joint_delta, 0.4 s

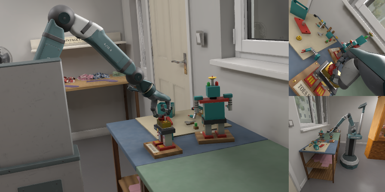R joints 84 20 120 2 -4, 132 -522 141, -4 -4 -100, 17 -99 3, 2, tips 18 34 106, 20 57 108, 6 45 62. Torso joints 561. Base. Camera -1180 -80 557, 94 -26 -22, -29 -96 -8

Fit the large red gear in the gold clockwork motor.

R500501500499500505t500495502i500504500m500500500 B500500500
